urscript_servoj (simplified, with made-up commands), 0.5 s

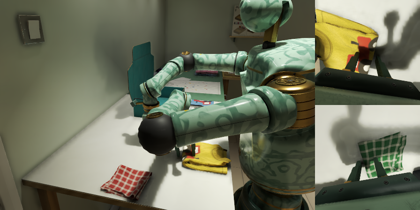R joints 104 10 -105 85 119 -95 103, 522 -26 805, 0 -8 -100, 1 -100 8, 37. L joints 93 28 -96 122 -126 101 159, 360 70 797, -16 -2 -99, 98 9 -16, 48. Torso joints 212. Base. Camera 284 767 1266, 24 -90 -37, -97 -26 0
right: servoj([1.8236, 0.1827, -1.8279, 1.4877, 2.0784, -1.6640, 1.7939])
right: rq_move(170)
left: servoj([1.6312, 0.4846, -1.6826, 2.1304, -2.2028, 1.7593, 2.7711])
left: rq_move(144)
set_torso([0.212])
set_base([0.000, 0.000, 0.0000])

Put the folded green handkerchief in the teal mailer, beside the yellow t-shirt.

right: servoj([1.7862, 0.1728, -1.8360, 1.4591, 2.0402, -1.6412, 1.7746])
left: servoj([1.6262, 0.4854, -1.6854, 2.1226, -2.2004, 1.7555, 2.7643])
set_base([0.000, 0.000, 0.0002])
